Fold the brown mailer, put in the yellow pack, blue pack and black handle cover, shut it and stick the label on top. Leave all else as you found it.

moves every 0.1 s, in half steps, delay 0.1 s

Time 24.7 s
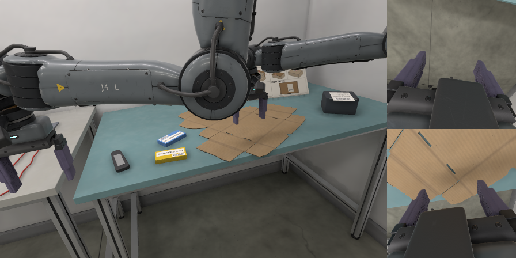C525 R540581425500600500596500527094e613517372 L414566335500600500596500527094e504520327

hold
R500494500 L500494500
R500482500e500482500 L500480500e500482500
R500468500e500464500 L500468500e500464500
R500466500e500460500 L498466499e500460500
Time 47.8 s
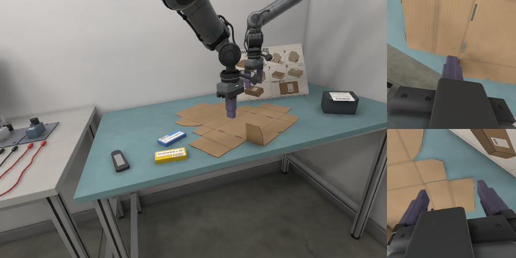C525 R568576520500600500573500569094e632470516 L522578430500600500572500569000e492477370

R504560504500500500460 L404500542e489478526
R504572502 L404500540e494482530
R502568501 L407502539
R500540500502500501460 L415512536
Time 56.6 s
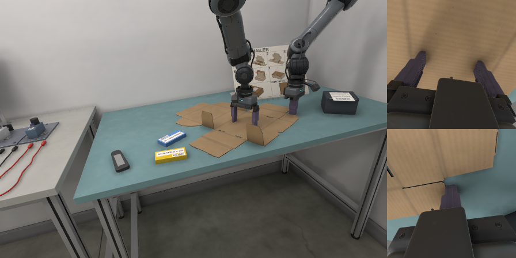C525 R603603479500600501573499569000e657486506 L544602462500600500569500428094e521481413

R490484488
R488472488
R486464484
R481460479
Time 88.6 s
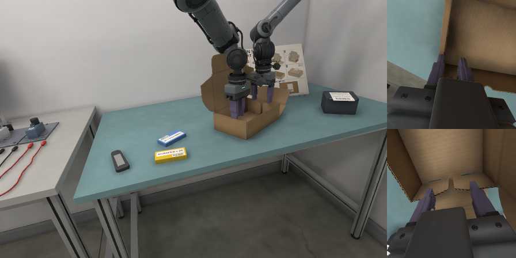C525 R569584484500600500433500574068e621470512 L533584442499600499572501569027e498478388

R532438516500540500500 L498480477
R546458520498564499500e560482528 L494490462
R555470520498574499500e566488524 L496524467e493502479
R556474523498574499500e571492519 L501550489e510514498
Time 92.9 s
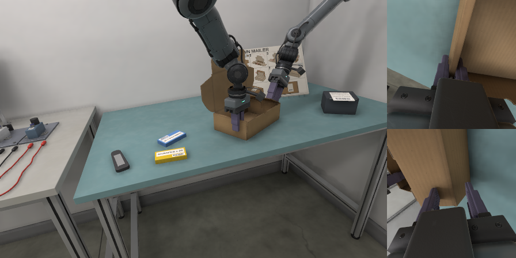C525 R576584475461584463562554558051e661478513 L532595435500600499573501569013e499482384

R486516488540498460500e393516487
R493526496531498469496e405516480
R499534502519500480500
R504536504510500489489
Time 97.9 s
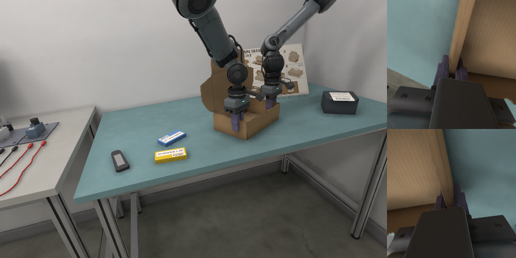C525 R577598476500600500573500569013e633486504 L531594435500600499572500569013e498482383

L504502502
hold
hold
R500502500504500497500e486498497
R504504502509500491500
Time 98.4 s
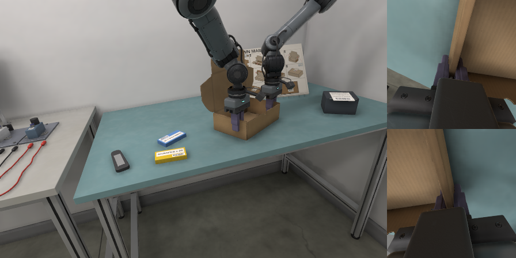C525 R577598476500600500573500569013e633486505 L532595435500600499572500569013e499482383

R504506502513500487500
R505506503514500485500
R505508503514500485500
R505508503514500485500
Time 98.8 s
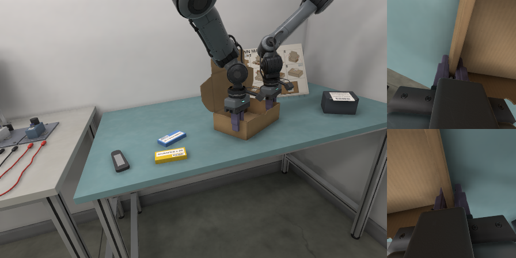C525 R577598477507600506572491569015e628486502 L532595435500600499572500569013e499482383

R507510504514500485500
R506510505514500485511 L504500502500500500514
R507510504512500488500
hold
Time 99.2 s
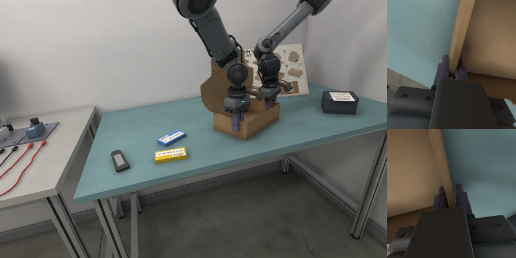C525 R578598477512599512571483568020e624487499 L532595435500600499572501569013e499482384

hold
hold
hold
R498494499501500498500 L498496499
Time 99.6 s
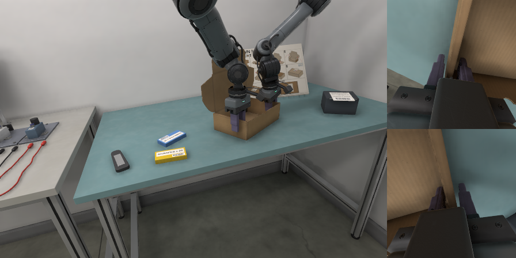C525 R579599478515598514571479567028e622488498 L532595435500600499572500569027e499482384

R492468494490500511500 L500472500
R485440490480500523500 L501446498
R487422498480500522500e557460560 L500438500
R487420505486500515500e539460548 L495442493500502500540
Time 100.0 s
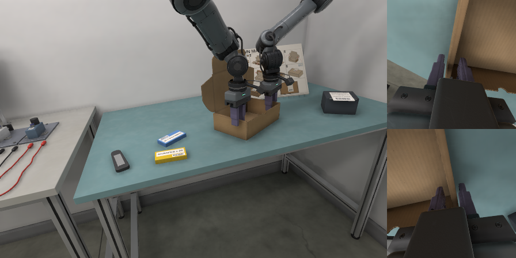C525 R577590476505600505572493569028e628485503 L532586435500600500572500569027e496480382

R473452500492500507500 L484454479500506500540
R465488494 L476468463500512500540
R474506489 L468480453498516499540e472470462
R493512496 L463486448498518499534e473468455
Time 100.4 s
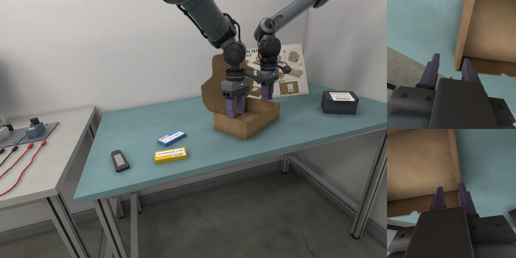C525 R571582476500600500573500569028e630480508 L528577429500600500577500564051e491474377

R502512501 L465490449500518500500e475470447
R503510499 L462490446500520500500
R504512497 L462488446500520500500
R505516498 L462488446500518500500
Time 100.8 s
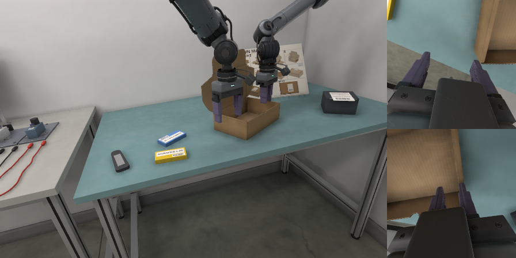C525 R570583476500600500573500569028e629481507 L520574418500600500585500552078e485467366

R506520496 L462490446500518500500
R508522497 L463490448500518500500
R508522497 L479494470500512500500
R508518497 L495498488
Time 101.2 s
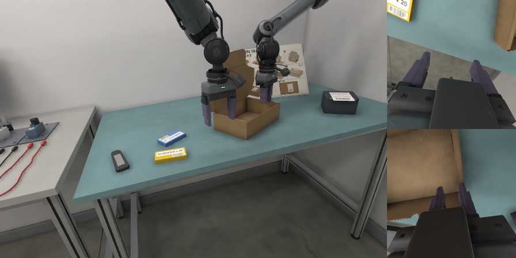C525 R570584476500600501573499569028e629481507 L512572407500600500592500540078e482461353

R505502498
R507482499
R530462497
R558452495499498502500
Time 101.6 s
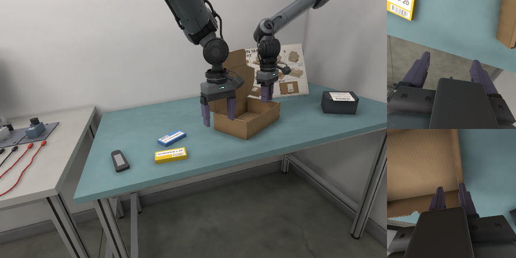C525 R572581475500600501573499569028e630481508 L512572406500600500592500540078e482461352

R582464483499496502500e565480527
R595482471500494500500
R599490467498494499500
R601490467498494499500
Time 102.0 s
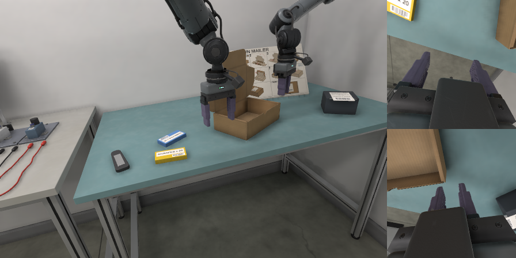C525 R590574471500600501570500571028e643477513 L512572407500600500592500540078e482461352

R600490469500494500500
R591490469500494500500e567486504
R556494481
hold
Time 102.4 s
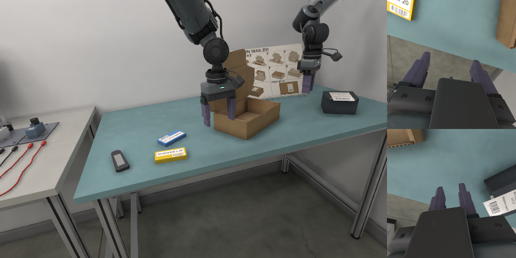C525 R611572464500600500567500574028e660475514 L512572406500600500592500540078e482461352

R500500500
R498500499
hold
hold
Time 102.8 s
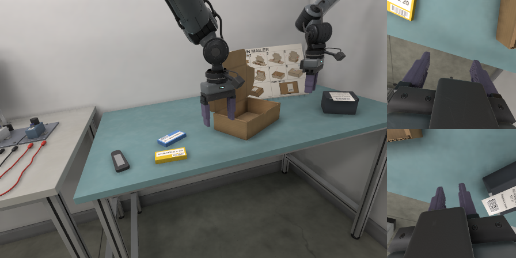C525 R612572464500600500567500574028e662475515 L512572406500600500592500540078e482461352

R499500502
R499500502
R499500502
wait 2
B504501500
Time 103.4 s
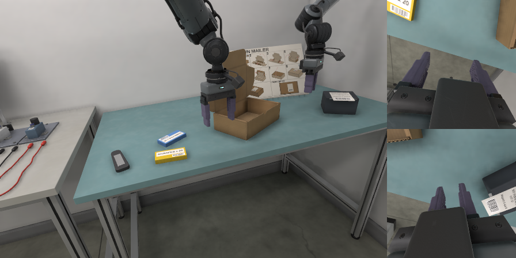C525 R611572464500600500567500574028e662475515 L512572407500600500592500540078e482461352

B515504500
B530508500
B543511500
B550512500
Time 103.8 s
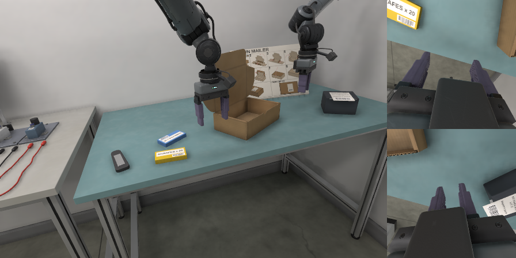C525 R604572469500600500567500574028e656475518 L504572411500600500592500540078e477461355

B549512500
B541510500
B528507501
B512503501
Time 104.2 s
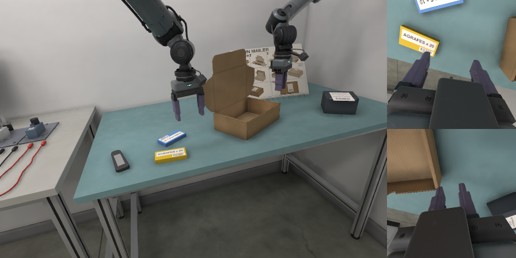C525 R586572481499600500567500574028e638475530 L486572423500600500592500540078e459461367

hold
hold
hold
hold
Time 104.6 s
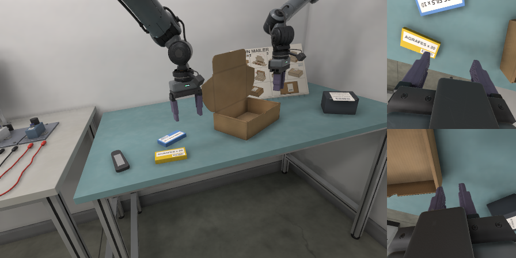C525 R585572481500600500567500574028e635475532 L486572423500600500592500540078e456461368

hold
hold
R507492521500498500504 L488504488501470503500
R513482542500496500500 L478510478504438506500
R516478548500496500500 L476512472504428506500
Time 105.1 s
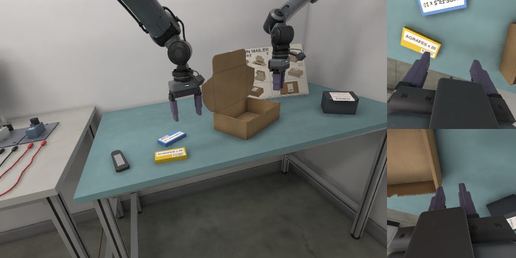C525 R586571483500600500567500575028e637473532 L484572422499600500588501548078e456461367

R515480550500496500500 L474512471504428506500
R515480550500494500500 L471510472504426506500e505498471
R516480548500494500500 L474510471504428506500e505498476
R514480549500496500500 L474512471504428506500e506500474
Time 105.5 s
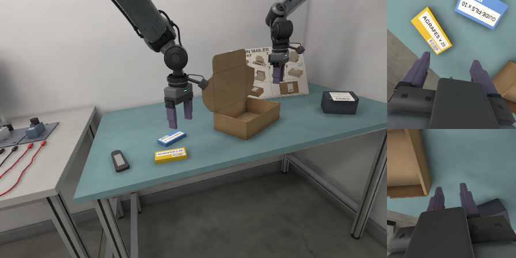C525 R589567494500600500564500577032e644466535 L479575416494600501548502588078e458461359

R514480547500496500500 L474514471504430506500
R513482542500496500500 L479516479504444506500e512514479
R511486537500496500500 L489522486503460504500e528536467
R511488532 L491534487501468503500e541552462
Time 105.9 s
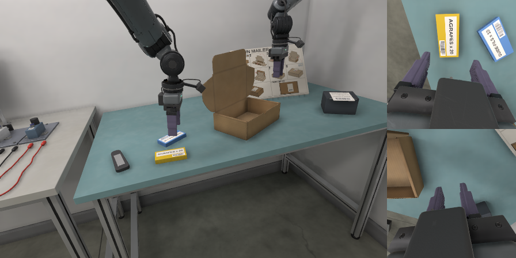C525 R592562504499600500561500579032e651459536 L473578410489599499500501600078e460463354

R506492519 L493560488501480503500e537550485
L496572496501492503500e523542507
L497546501
L500514500
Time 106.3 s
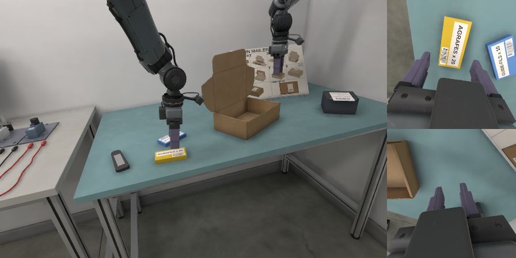C525 R594561508499600500560500580032e654456536 L472590408488599498483500599078e467473351

hold
hold
hold
hold
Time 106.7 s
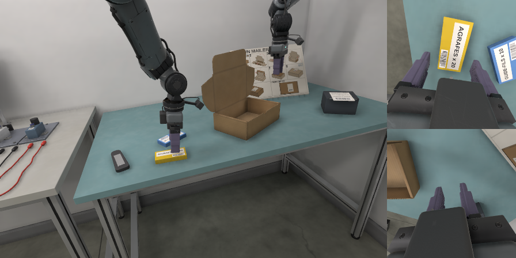C525 R593561508499600500560500580032e654456536 L472592408488599498484500599078e468474351

hold
R503500499
hold
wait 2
L499534502
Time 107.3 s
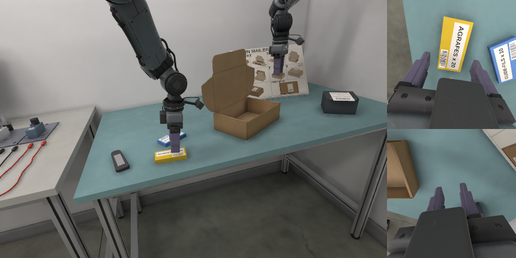C525 R594561508500600500560500580032e654456536 L472592408488599498484500599078e468474351

L501566503e526542515
L504554500e524536510
L501524498e512516504
L496506500500500500500
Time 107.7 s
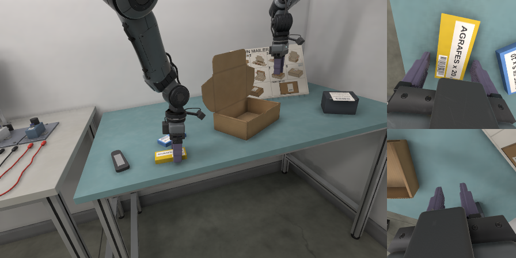C525 R594561508500600500560500580032e654456536 L472602408488599498484500599078e471480353

hold
L502500501
L500500500500500500495
hold
hold
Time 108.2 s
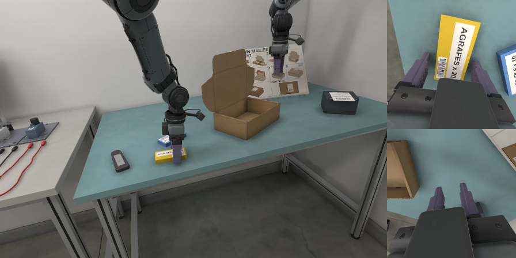C525 R594561508500600500560500580032e654456536 L472602408488599498484500599078e472481353

hold
hold
L500500500500500500495
hold
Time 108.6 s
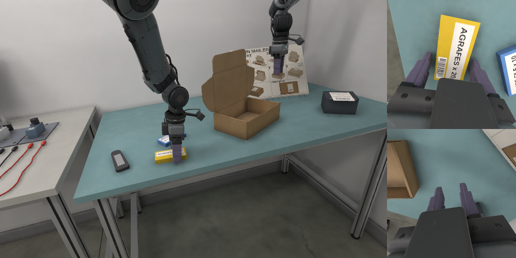C525 R594561508500600500560500580032e654456536 L472602408488599498484500599068e472481354

L500500500500500500495
hold
L500500500500500500495
hold
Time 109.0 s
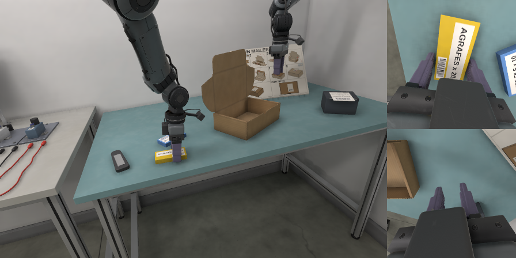C525 R594561508500600500560500580032e654456536 L472602408488599498484500599058e472481354

L500500500500500500495
hold
L500500500500500500495
hold
L500500500500500500495
hold
L500500500500500500504
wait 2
L500456500
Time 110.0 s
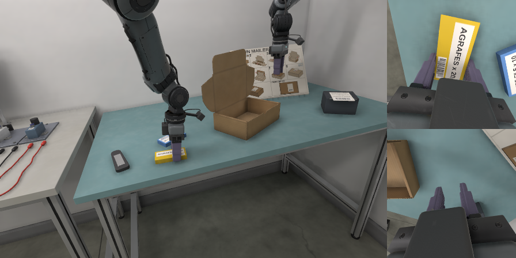C525 R594561508500600500560500580032e654456536 L472602408488599498484500599055e472481354

L502412501500502500500
L511404501500508500500
L530420503500518500500
L557442511500534500500e490478493
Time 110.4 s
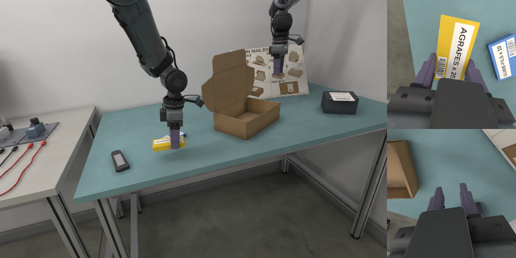C525 R594561508499600500560500580032e654456536 L473588409488599498486500599055e469474348

L579460517500546500500e495494506
L592472521498552499500
L598482524498552499500
L594488535500544500500
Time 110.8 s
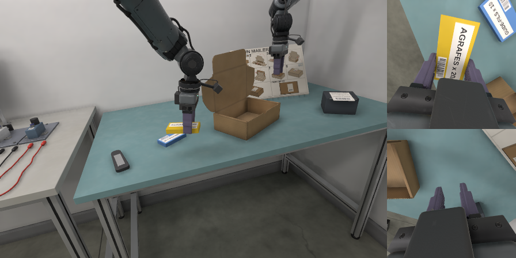C525 R594561508500600500560500580032e654456536 L489577412488599502518500598055e468473348

L591490545500536500500
L587494554500528500500e520554568
L583498563500520500500e527558580
L580500569500516500500e539558588
